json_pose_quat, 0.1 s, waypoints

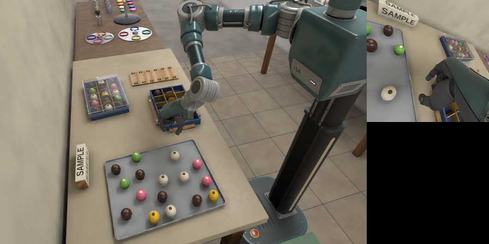R 510 -90 932, 3 -1 -100, 82 -57 3, 20, tips 15 22 124, 15 72 126, 7 43 75, -10 40 66, -22 39 60. Base. Camera 653 523 1559, -22 -70 -68, -96 29 0
{"arm": {"position": [0.510, -0.090, 0.932], "rotation": [0.010, 0.887, 0.461, 0.009], "gripper": 0.020, "thumb": [0.015, 0.022, 0.124], "index": [0.015, 0.072, 0.126], "middle": [0.007, 0.043, 0.075], "ring": [-0.010, 0.040, 0.066], "little": [-0.022, 0.039, 0.060]}, "base": [0.000, 0.000, 0.000]}

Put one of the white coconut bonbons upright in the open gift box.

{"arm": {"position": [0.513, -0.027, 0.917], "rotation": [0.010, 0.915, 0.402, 0.008], "ring": [-0.010, 0.040, 0.067], "little": [-0.021, 0.039, 0.060]}, "base": [0.000, 0.000, -0.001]}
